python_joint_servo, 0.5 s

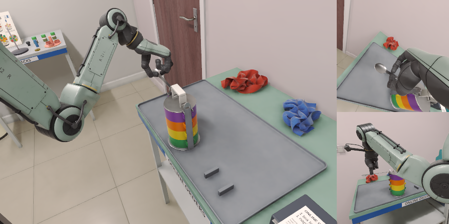R joints -19 12 114 -27 -98 31, 591 88 187, -3 -6 -100, 91 -41 0, 0, tips 23 43 130, 26 66 131, 8 54 76, -14 52 68. Torso joints 772. Base. Camera 129 -539 604, 48 63 -61, 73 -67 -12
arm.servo_j([-0.326, 0.210, 1.993, -0.470, -1.716, 0.538])
arm.gripper.move(0.000)
arm.move_thumb(0.023, 0.043, 0.130)
arm.move_index(0.026, 0.066, 0.131)
arm.move_middle(0.008, 0.054, 0.076)
arm.move_ring(-0.014, 0.052, 0.068)
torso.move(0.772)
base.move(0.000, 0.000, 0.000)

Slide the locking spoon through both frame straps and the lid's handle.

arm.servo_j([-0.311, 0.200, 2.009, -0.463, -1.716, 0.524])
arm.move_thumb(0.024, 0.052, 0.125)
arm.move_index(0.027, 0.059, 0.127)
